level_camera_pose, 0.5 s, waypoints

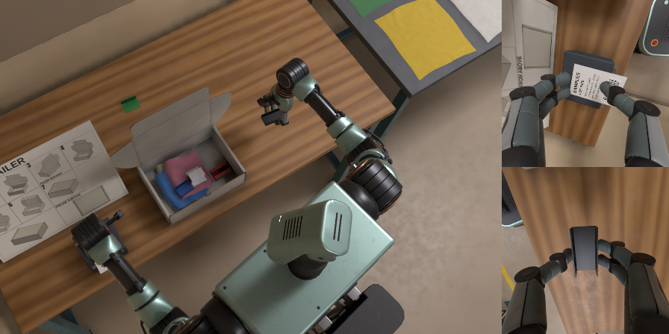R 165 1539 798, -12 99 -4, -44 -2 90, 29, tips 0 -23 145, 12 22 147, -12 22 146. L -320 1519 396, -6 97 22, 66 21 -72, 41, tips 0 29 146, 12 -29 147, -12 -29 147. Base. Camera 2476, 6 93 37, 100 -6 0
R541885450488599496456498590029t500500500i500500500m500500500 L420880349494597522566521428041t500500500i500500500m500500500 B500500500

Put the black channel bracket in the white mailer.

R497886427485599503445490583014t500515495i500488496m500489496 Lt500499500i500501500m500501500
